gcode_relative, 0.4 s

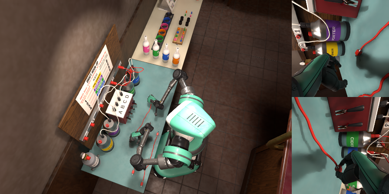R 385 -347 83, 0 -71 -71, 100 1 -1, 5, tips 15 34 124, 15 62 125, 7 45 62, -10 43 56, -22 42 51. L 409 129 105, 0 71 -70, -100 -1 -1, 29, tips 15 -17 124, 15 -77 126, 7 -44 74, -10 -41 66, -21 -39 60. Base. Camera 108 474 1857, 18 -41 -89, -95 -32 -4

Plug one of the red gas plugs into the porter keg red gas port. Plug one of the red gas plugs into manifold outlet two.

T1 G91 G1 X-0.7 Y-30.3 Z-29.1 A0.0 B0.0 C0.0 S0.0
T2 G91 G1 X2.6 Y-21.4 Z-6.2 A-0.1 B-0.2 C0.1 S28.8
